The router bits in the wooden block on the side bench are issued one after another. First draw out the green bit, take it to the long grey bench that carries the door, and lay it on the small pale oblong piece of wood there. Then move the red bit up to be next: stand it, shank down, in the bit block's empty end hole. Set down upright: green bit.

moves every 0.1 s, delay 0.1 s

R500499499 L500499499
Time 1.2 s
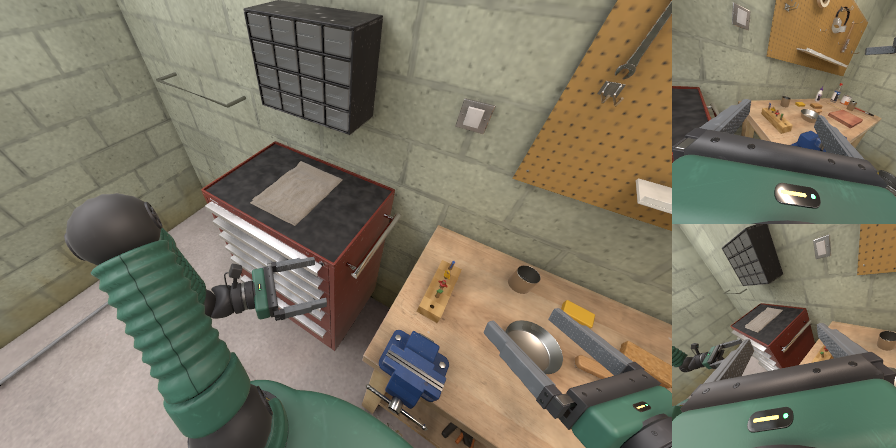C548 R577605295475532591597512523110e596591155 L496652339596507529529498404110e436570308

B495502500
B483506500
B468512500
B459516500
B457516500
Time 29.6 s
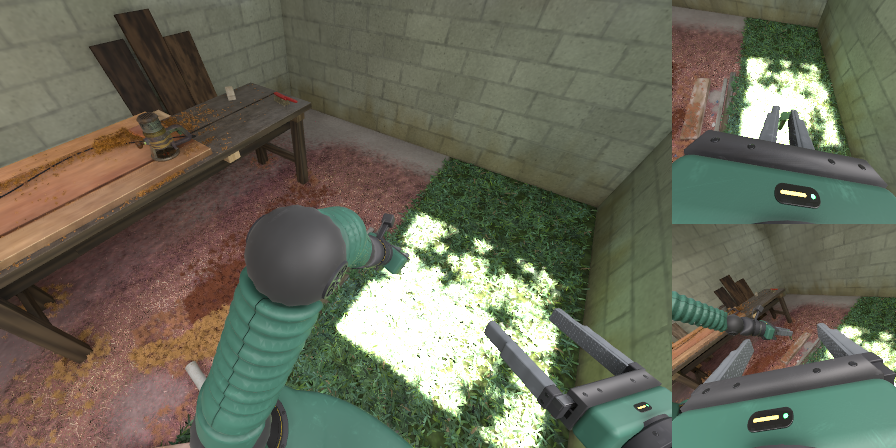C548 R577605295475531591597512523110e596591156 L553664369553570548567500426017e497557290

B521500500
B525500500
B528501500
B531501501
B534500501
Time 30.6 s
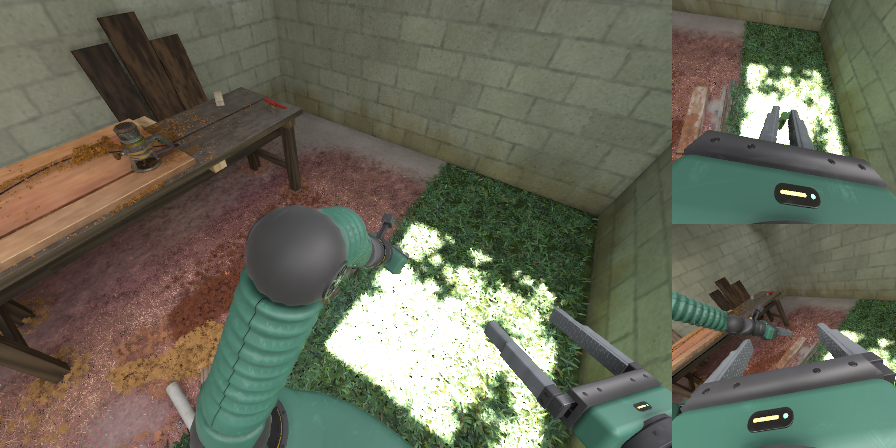C548 R577605295474531591597512523110e595591156 L553664369553570548567500426017e497557290

B552501501
B555501501
B557501501
B559501501
B562501501
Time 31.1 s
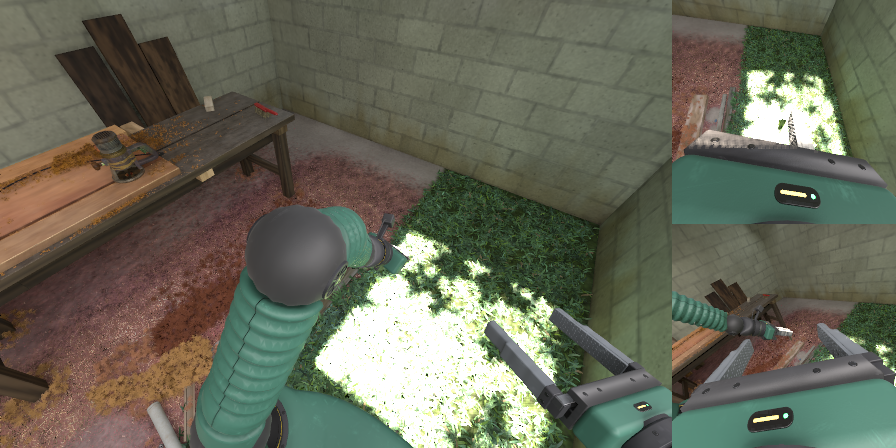C548 R577605295474532591597512523110e595591155 L553664368553570548567500426017e497557289

B564501501
B566501501
B568501501
B569501501
B570502501
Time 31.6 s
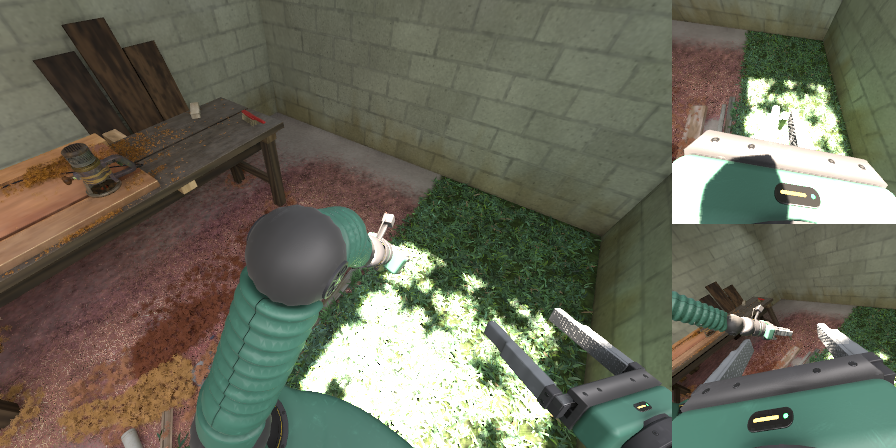C548 R577605295474532591597512523110e595591155 L553664368553570548567500426017e497557289

B572502501
B573501501
B574501501
B575501501
B576502501
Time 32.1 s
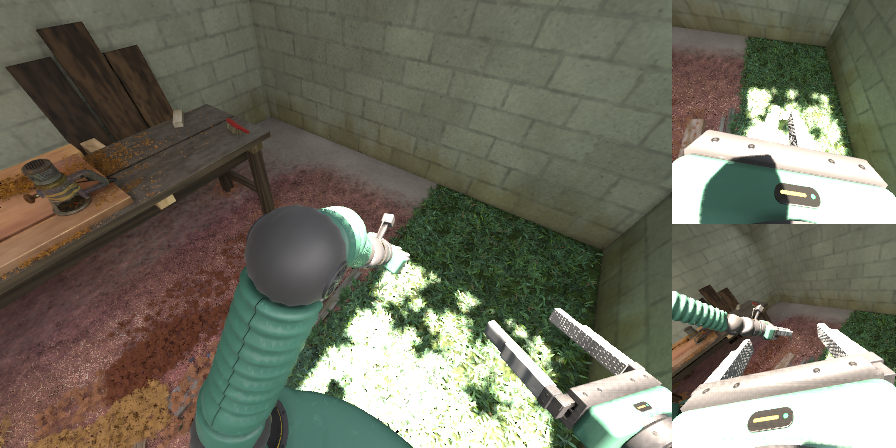C548 R576605295474532591597512523110e598591159 L553664368553570548567500426017e499557293

B576502501
B576501501
B576501501
B576501501
B576502501
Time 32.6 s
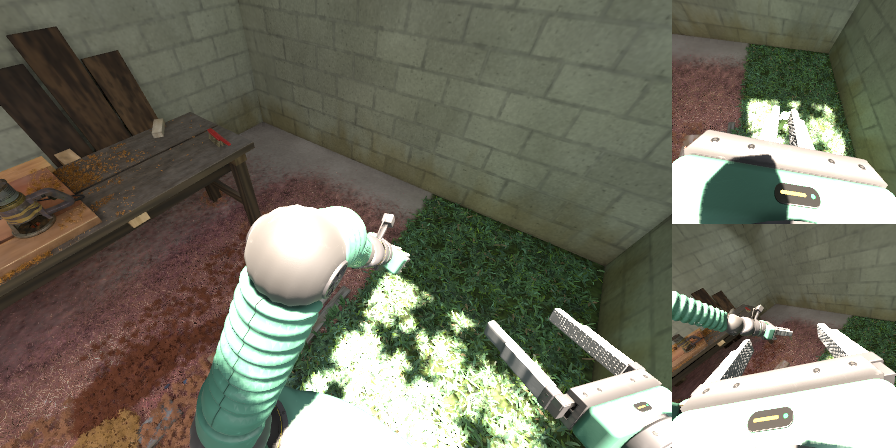C548 R576605295474532591597512523110e598591158 L553664368553570548567500426017e499557292

B575502501
B574502501
B574501502
B574501502
B572501501
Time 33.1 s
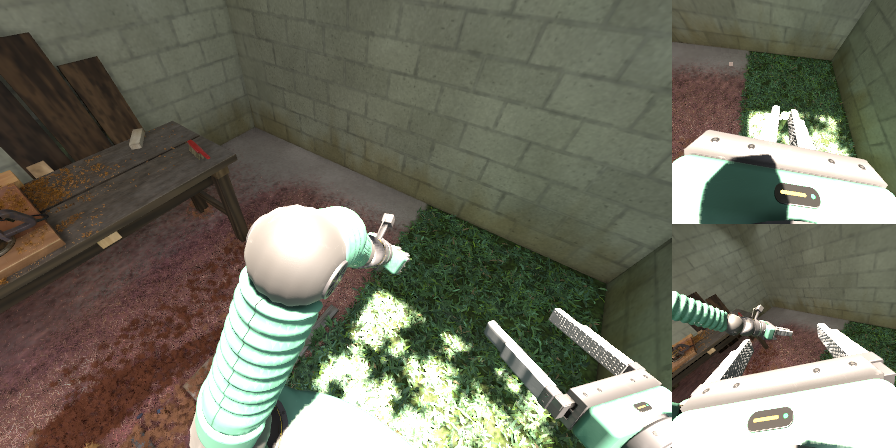C548 R576605295474532591597512523110e595591155 L553664368553570548567500426017e497557289

B570501501
B569501501
B568501501
B566502501
B564502501
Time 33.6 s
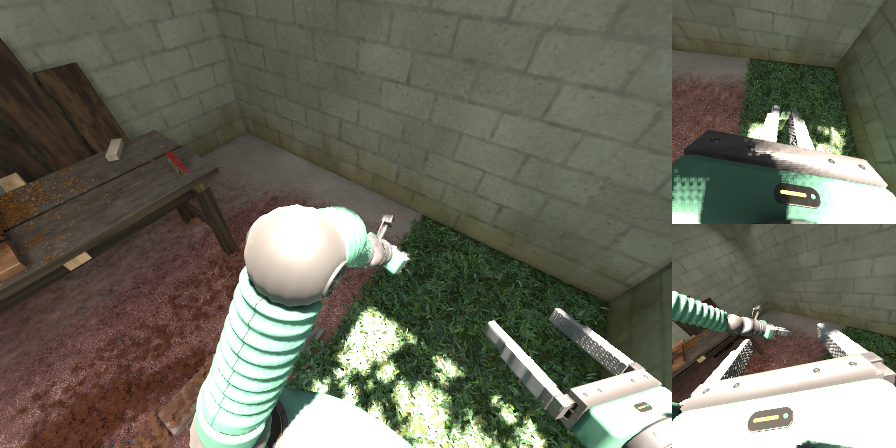C548 R576605295474532591597512523110e595591155 L553664368553570548567500426017e496557289

B562501501
B560501501
B558501501
B556501500
B553501500
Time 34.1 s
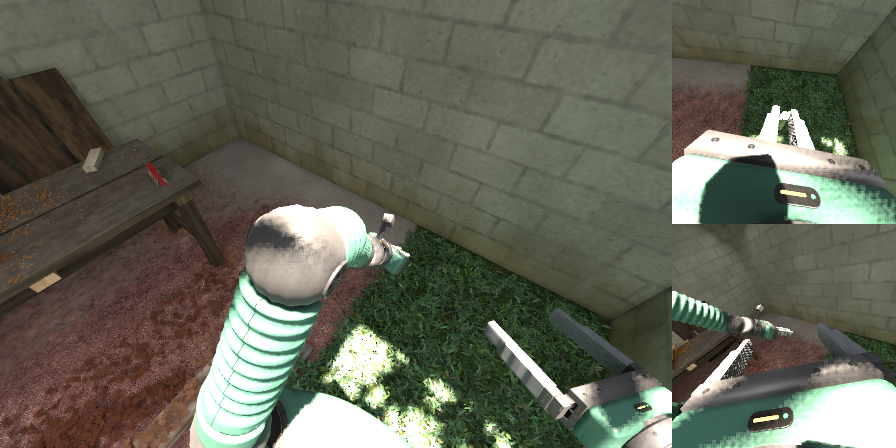C548 R576605295474532591597512523110e595591155 L553664368553570548567500426017e496557289

B550501501
B547501501
B544501501
B541501501
B538500501
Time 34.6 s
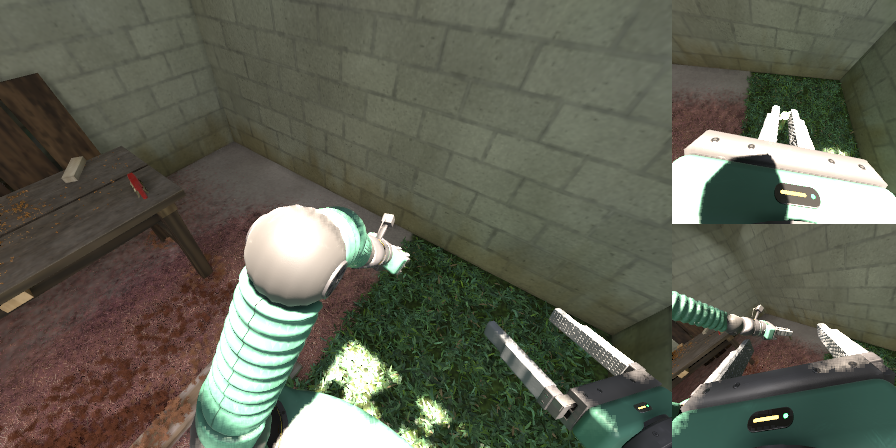C548 R576605295474532591597512523110e595591155 L552664368553570548567500426017e496557289

B535500500
B532500500
B528501500
B525501501
B522501501
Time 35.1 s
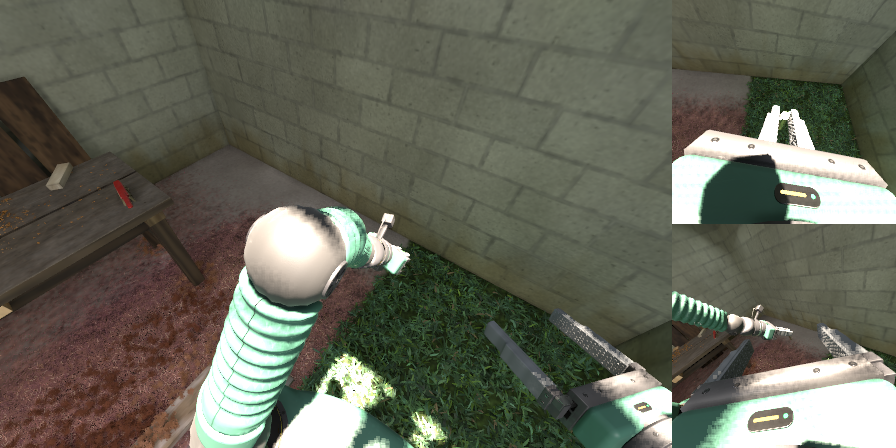C548 R576605295474532591597512523110e595591154 L552665368553570548567500426017e496557289

B518500500
B514500500
B511500500
B507500500
B503500500
